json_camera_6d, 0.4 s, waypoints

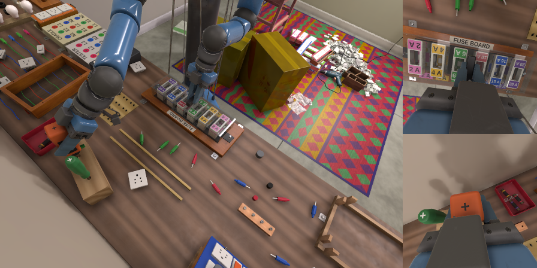R -383 27 544, -69 68 25, -58 -72 37, 46. L -30 -137 765, -31 70 64, -78 -58 26, 18. Base. Camera 1529, 11 -52 -85
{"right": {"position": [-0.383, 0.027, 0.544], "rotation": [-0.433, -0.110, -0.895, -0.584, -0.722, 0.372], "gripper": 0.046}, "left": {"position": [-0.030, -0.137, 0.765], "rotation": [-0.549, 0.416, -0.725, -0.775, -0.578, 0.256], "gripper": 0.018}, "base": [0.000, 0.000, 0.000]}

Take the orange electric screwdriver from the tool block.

{"right": {"position": [-0.383, 0.027, 0.544], "rotation": [-0.433, -0.109, -0.895, -0.584, -0.722, 0.371], "gripper": 0.036}, "left": {"position": [-0.030, -0.137, 0.766], "rotation": [-0.550, 0.415, -0.725, -0.775, -0.576, 0.259], "gripper": 0.040}, "base": [0.000, 0.000, 0.000]}
